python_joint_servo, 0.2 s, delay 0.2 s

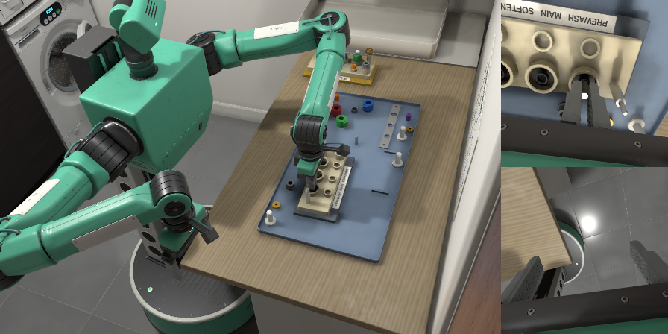R joints 140 71 -120 120 -68 98 -134, 440 -373 246, 0 0 -100, 0 -100 0, 110. L joints 100 27 -102 107 -84 80 -93, 526 58 75, 0 0 -100, 14 -99 0, 8. Torso joints 578. Base. Camera 956 -796 1161, -42 56 -72, 86 49 -12
right.servo_j([2.447, 1.242, -2.089, 2.094, -1.186, 1.718, -2.333])
right.gripper.move(0.110)
left.servo_j([1.745, 0.467, -1.785, 1.865, -1.462, 1.399, -1.631])
left.gripper.move(0.008)
torso.move(0.578)
base.move(0.000, 0.000, 0.000)

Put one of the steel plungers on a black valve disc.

left.servo_j([1.742, 0.467, -1.787, 1.862, -1.464, 1.398, -1.634])
left.gripper.move(0.023)
